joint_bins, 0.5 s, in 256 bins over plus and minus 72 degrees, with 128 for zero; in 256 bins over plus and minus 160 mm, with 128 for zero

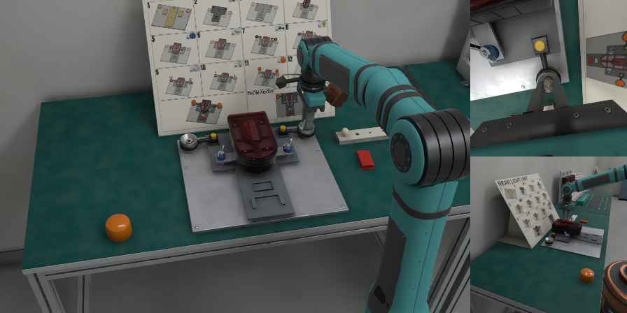R joints 0 2 107 0 70 92, 663 5 65, 0 0 -100, 100 -3 0, 18. Base. Camera -447 483 1035, 71 -17 -68, -23 -97 1

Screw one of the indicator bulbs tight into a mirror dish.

128 128 128 128 128 226 35 128 128 128
